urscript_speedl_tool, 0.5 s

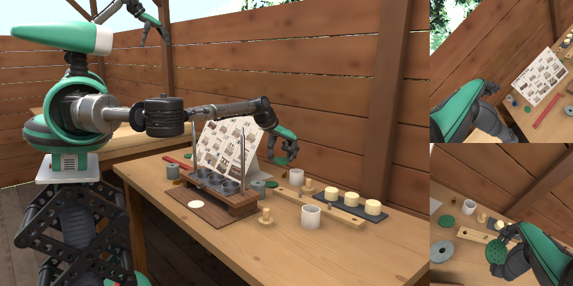R 217 363 1015, 0 100 1, 94 0 35, 49, tips 15 13 124, 24 78 125, 6 77 125, -10 41 57, -22 41 51. L -269 -34 1500, 0 100 0, -93 0 -36, 96, tips 15 12 123, 21 -106 124, 4 -106 125, -13 -107 122, -28 -104 102. Base. Camera 553, -1 28 96, 100 3 0

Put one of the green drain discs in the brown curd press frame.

speedl(in_tool([0.170, -0.100, 0.031, 0.01, 0.01, -0.06]), a=5) # right
rq_move(163) # right
set_thumb([0.000, 0.000, 0.000]) # right
set_index([0.000, 0.000, 0.000]) # right
set_middle([0.000, 0.000, 0.000]) # right
set_ring([0.001, 0.003, -0.002]) # right
set_little([0.000, 0.000, 0.000]) # right
speedl(in_tool([0.000, 0.000, 0.000, 0.00, 0.00, 0.00]), a=5) # left
rq_move(0) # left
set_thumb([0.000, 0.000, 0.000]) # left
set_index([0.000, 0.000, 0.000]) # left
set_middle([0.000, 0.000, 0.000]) # left
set_ring([0.000, 0.000, 0.000]) # left
set_little([0.000, 0.000, 0.000]) # left
set_base([0.000, 0.000, 0.000])
